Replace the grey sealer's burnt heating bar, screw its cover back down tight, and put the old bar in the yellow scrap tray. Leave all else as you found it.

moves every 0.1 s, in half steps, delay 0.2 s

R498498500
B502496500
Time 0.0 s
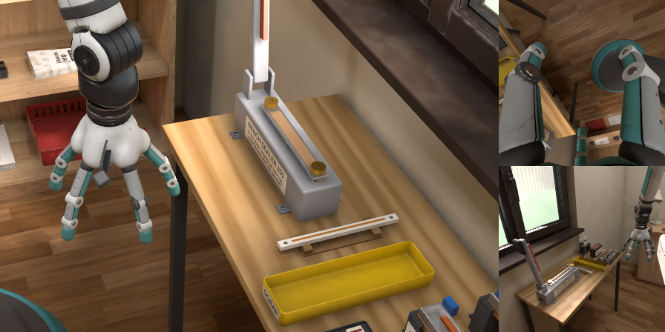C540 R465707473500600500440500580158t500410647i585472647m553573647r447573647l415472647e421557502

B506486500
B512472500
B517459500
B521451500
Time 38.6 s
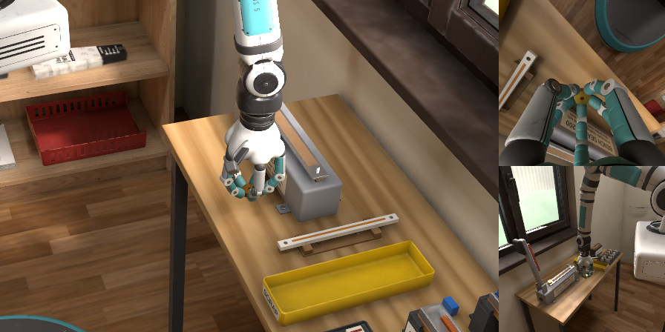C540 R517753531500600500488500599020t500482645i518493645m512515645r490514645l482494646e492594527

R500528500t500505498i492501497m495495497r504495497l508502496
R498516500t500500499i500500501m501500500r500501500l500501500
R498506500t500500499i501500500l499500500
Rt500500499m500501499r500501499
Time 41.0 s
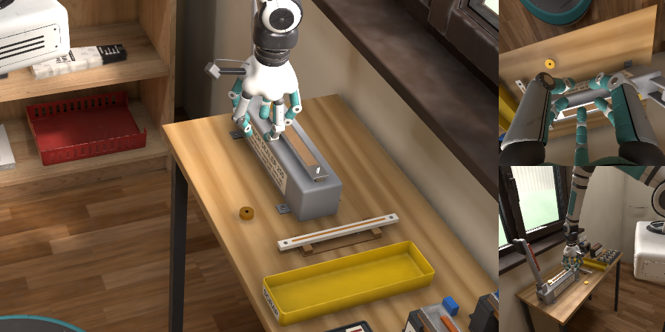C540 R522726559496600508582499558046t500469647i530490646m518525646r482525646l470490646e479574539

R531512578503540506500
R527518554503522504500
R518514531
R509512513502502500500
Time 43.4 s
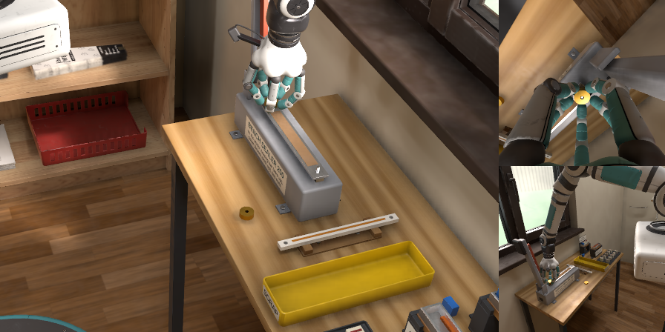C540 R527739589494599513598503521026t500480647i520494647m512517647r487518647l479494647e482591553

Rt500512493i484505489m490486489r511485489l516505490
Rt500510495i487504493m491487491r510486491l514504492
Rt500508496i493503496m493490493r509488492l511503493
Rt500505497m494494496
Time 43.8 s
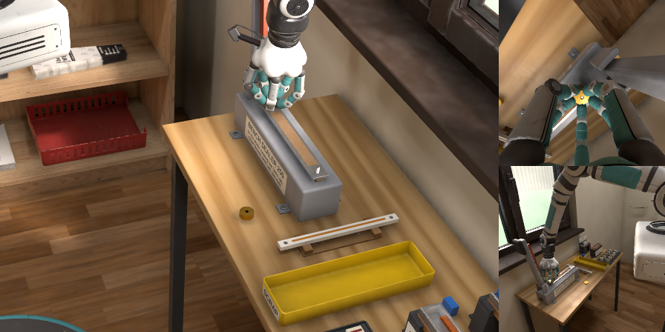C540 R527739589494599513598503521020t500484645i514495644m510513644r487516646l482495645e482591553

Rt500503498i490504493m493492494
Rt500504498i489505493m492491494r509489492l510503495
R498500498500496500500l511503495
R498500498501464496500t500505497i488505492m491490492r510488491l512503493
R498502498504424489500t500506496i487505491m491489491r510488491l513504492
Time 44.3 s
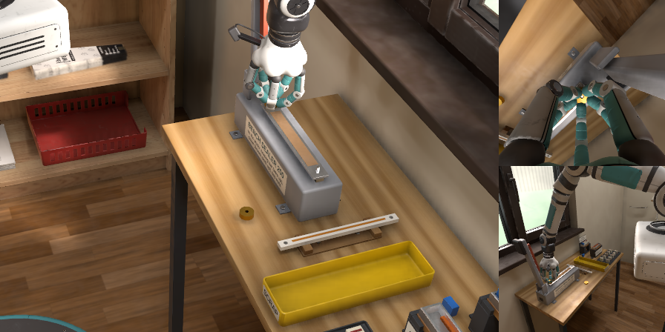C540 R527738589494599513598503521016t500487643i514494644m510512644r488514645l484495643e482591553

R498502498506402487500t500507496i485506490m490488491r511488491l514504492
R498502500508396486500t500508496m489487490r511487491
R498502500508394486500i484506489r511487490l515504491
R498502500506394487500
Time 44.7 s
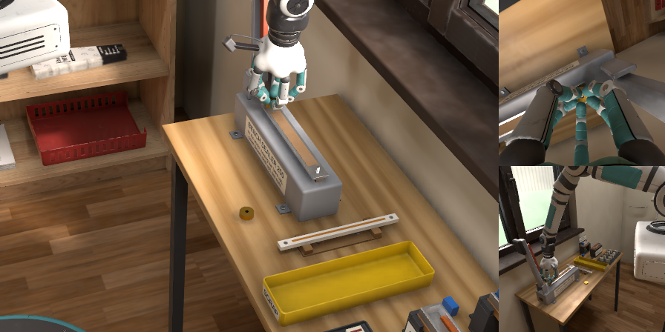C540 R527738589495599513564494577015t500487642i515494644m510512645r489513644l484496643e482591553

R498502500506394487500
R498502500508396486500
R496504501508396486500
R496504503508394486500
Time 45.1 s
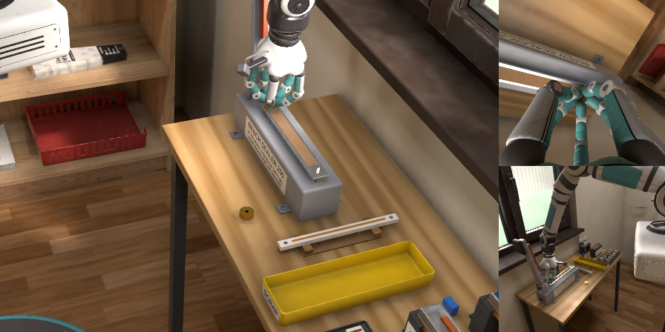C540 R528738588494599512499488599015t500488642i514495644m510513645r489513645l484496643e482591553

R496504503508394486500
R496504503508396486500
R496504503508396486500t500507496i486505491m491487490l514505491
R496504503508394486500t500502498i492503495m495493494r508493494l508503495
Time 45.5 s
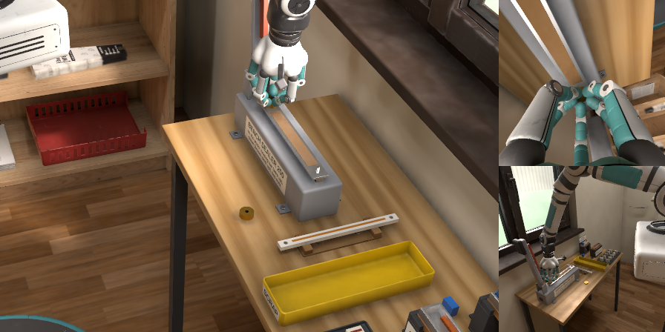C540 R528738588494599512428487568015t500487643i514495643m509513644r488513645l484495644e482591553

R496504503506404487500t500493502i504499501m503502500r494510506l498500500
R496504503504442491500t500489503i510497503m507507502r488517510l493499502
R496504503502490498500t500488504i511496504m508508504l491499503
R498504500499546506500t500489504i511496505l493498503
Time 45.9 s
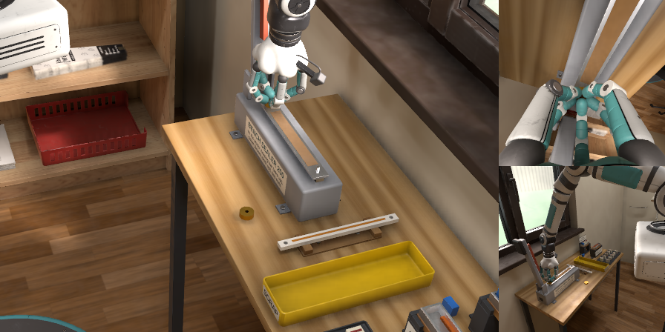C540 R528738588495599512400494504012t500485643i515496643m508513643r494509641l484494644e481591553

R498500498496586511500m502502501l497499501
R500498498496600513500t500499500i501500500
R500498498496602513500t500502500
R500498498494604513500t500502499
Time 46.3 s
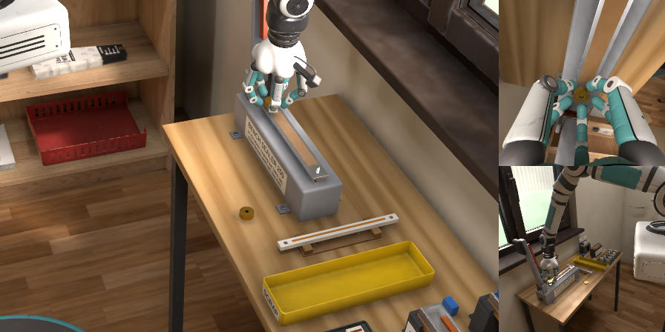C540 R527739589495599512410490543035t500473647i526492648m515520647r486519646l476492647e482591553

R500498498494604513500i499500500
R500498498494604513500
R500498498494604513500
R500498498494604513500
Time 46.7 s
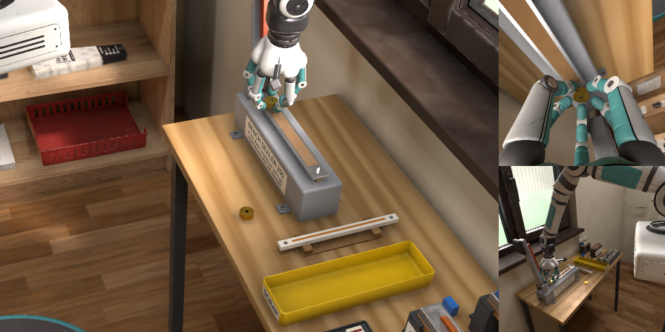C540 R527739589495599513469486594033t500475646i524492647m515520646r486520646l476492647e482591553

R498498498494604513500
R498498498494604513500
R500498498494604513500
R500498498496604513500t500503500i496501500m498498500r501498500l503501500
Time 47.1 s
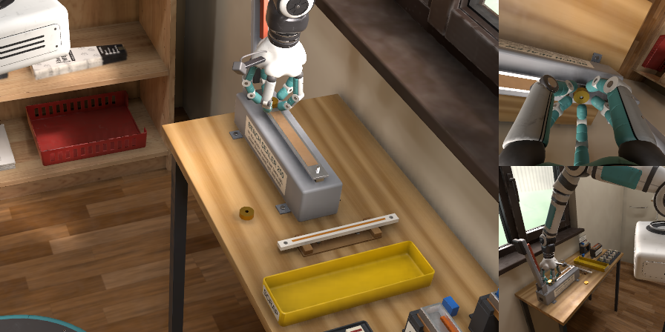C540 R527739589495599512546491588033t500475646i524492647m515520646r486520646l476492647e482591553

R500498498496604513500t500504500i495502500m497496500r502497500l505502500
R500498498496584511500t500504500i495502500
R500500498497542507500t500504500i495502500m497496500r502497500l505502500
R498500498500490500500t500504500m497497500r502497500l504501500
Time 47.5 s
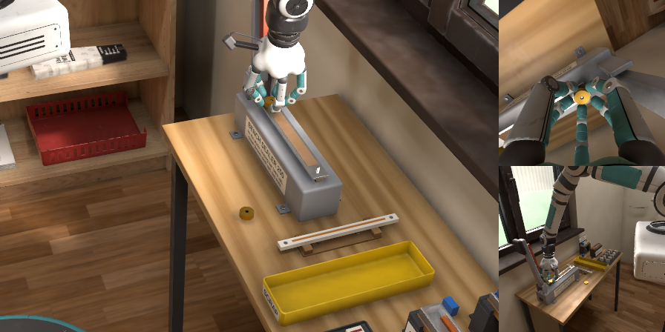C540 R527739589495599513595501531028t500478646i521493647m513518647r487518646l479493647e482591553

R498498498504440491500t500501500i498501499m498498499r501499500l503501499
R498498498506408487500t500505497i490503494m494492494r506493495l510503494
R498500498506396487500t500510494i482505489m490485489r511486490l518507489
R500500498506396487500t500513492i478506486m487482487r513483487l522508485
